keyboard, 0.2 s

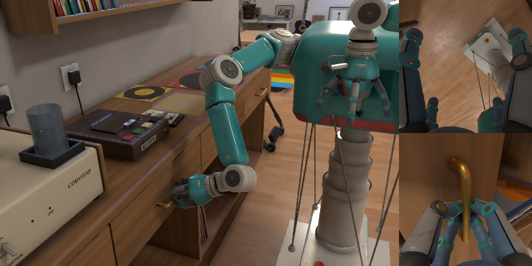R -88 567 816, -81 47 35, 2 61 -79, 0, tips 0 -6 122, 5 0 122, 0 6 122, -4 0 122. L 343 295 755, 0 100 0, -92 0 40, 126, tips 0 73 123, 73 0 123, 0 -73 123, -73 0 123. Camera 623, -1 42 91, 100 3 0

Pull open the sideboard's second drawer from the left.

R> d16 s7
